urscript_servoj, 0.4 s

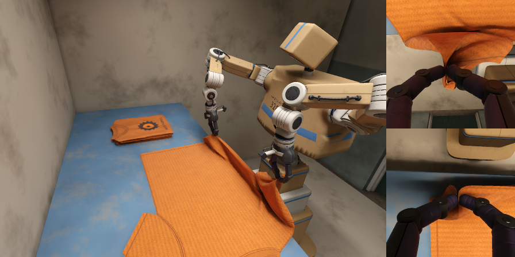R joints 112 26 -116 106 -71 23 78, 341 -217 88, -18 0 -98, -1 100 0, 0, tips 0 1 143, 0 17 145. L joints 131 35 -120 119 -71 32 -101, 314 263 165, -14 0 -99, 1 -100 0, 0, tips 0 2 144, 0 -13 145. Torso joints 453. Base. Camera 816 703 662, -31 -82 -47, -94 34 4
servoj([1.9633, 0.4476, -2.0244, 1.8525, -1.2411, 0.4072, 1.3541]) # right
rq_move(255) # right
set_thumb([0.000, 0.001, 0.143]) # right
set_index([0.000, 0.017, 0.145]) # right
servoj([2.2848, 0.6188, -2.1006, 2.0815, -1.2410, 0.5604, -1.7563]) # left
rq_move(255) # left
set_thumb([0.000, 0.002, 0.144]) # left
set_index([0.000, -0.013, 0.145]) # left
set_torso([0.453])
set_base([0.000, 0.000, 0.0000])

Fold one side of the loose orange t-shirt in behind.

servoj([1.9580, 0.3673, -2.0901, 1.6411, -1.2283, 0.4786, 1.2165]) # right
set_thumb([0.000, 0.023, 0.128]) # right
set_index([0.000, -0.019, 0.124]) # right
servoj([2.2284, 0.5351, -2.1464, 1.8366, -1.2123, 0.4462, -1.9075]) # left
set_thumb([0.000, -0.020, 0.129]) # left
set_index([0.000, 0.021, 0.123]) # left
set_torso([0.454])
set_base([0.000, 0.000, -0.0001])
